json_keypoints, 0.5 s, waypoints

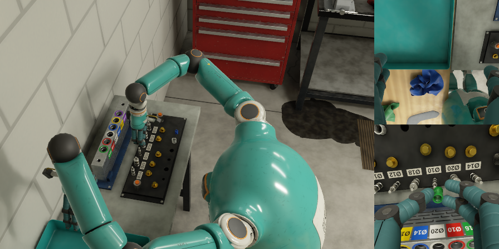R 461 -169 117, -1 2 -100, 0 100 2, 11, tips 0 -12 145, 12 19 146, -12 14 145. L 469 257 335, 0 0 -100, 0 -100 0, 126, tips 0 75 145, 12 -74 147, -12 -74 147. Base. Camera 42 757 1305, 17 -65 -74, -97 -24 -1
{"right": {"points": [461.6, -170.7, 237.1, 460.6, -184.4, 116.9, 460.7, -153.2, 117.4], "thumb": [0.0, -11.9, 145.1], "index": [11.5, 19.0, 146.4], "middle": [-11.5, 13.8, 145.0]}, "left": {"points": [468.5, 256.8, 455.1, 468.8, 183.6, 335.1, 468.7, 329.7, 335.0], "thumb": [0.0, 75.1, 145.4], "index": [11.5, -74.1, 146.5], "middle": [-11.5, -74.1, 146.5]}, "base": [0.0, 0.0, 0.000]}

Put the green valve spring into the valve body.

{"right": {"points": [563.4, -112.0, 268.3, 563.3, -120.3, 148.2, 562.6, -100.3, 148.4], "thumb": [0.0, -7.5, 143.6], "index": [11.5, 19.4, 146.5], "middle": [-11.5, 8.0, 142.3]}, "left": {"points": [468.7, 257.1, 454.7, 468.9, 183.8, 334.8, 468.8, 329.9, 334.6]}, "base": [0.0, -0.1, 0.000]}
